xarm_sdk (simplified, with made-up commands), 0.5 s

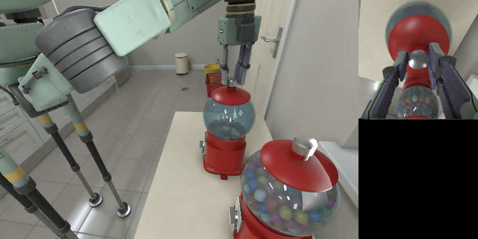R 743 214 335, 0 0 -100, 84 54 0, 30. Base. Camera 786 -268 520, -34 75 -57, 93 37 -6
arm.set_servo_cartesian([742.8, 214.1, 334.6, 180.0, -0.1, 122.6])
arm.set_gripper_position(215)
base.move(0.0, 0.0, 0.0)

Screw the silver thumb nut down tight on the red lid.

arm.set_servo_cartesian([742.1, 215.0, 333.5, 179.9, -0.1, 57.3])
arm.set_gripper_position(192)
base.move(0.0, 0.1, 0.0)
